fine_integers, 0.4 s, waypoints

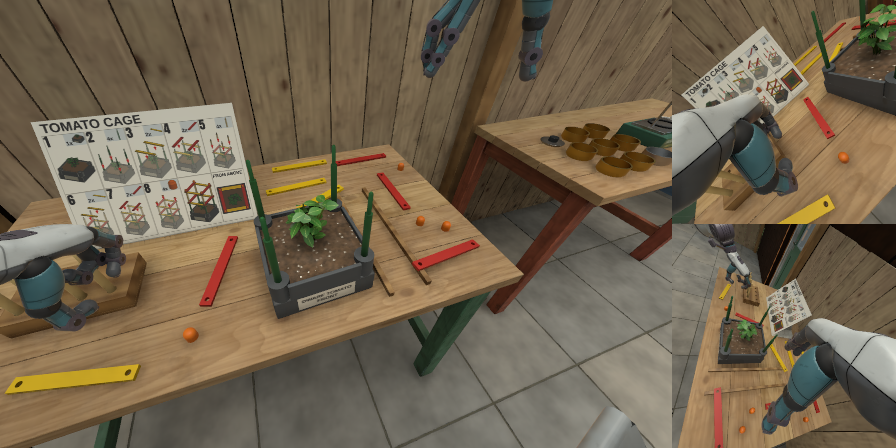R 523 -481 394, 0 0 -100, 71 71 0, 119, tips 21 -14 152, 30 130 154, 6 130 154. L 631 141 138, 2 -3 -100, -86 51 -3, 25, tips 25 -27 133, 25 -90 136, 8 -54 92. Base. Head -32 43. Camera 247 -44 494, 62 -39 -68, -53 -85 0
52291,-48132,39359,11975,29026,-66,11900,2139,-1353,15193,2990,12963,15359,577,13030,15450,63074,14124,13805,-15542,27209,-560,2463,2450,-2713,13345,2459,-9032,13558,848,-5399,9236,0,0,0,-5635,7536

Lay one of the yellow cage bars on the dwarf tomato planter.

52324,-48163,39369,11977,29029,-92,11900,2125,-1344,15195,2996,12954,15362,572,13021,15453,60249,25092,5213,-16541,26493,-495,2369,2396,-2730,13329,2459,-8832,13558,848,-5399,9338,2,-2,2,-5610,7531
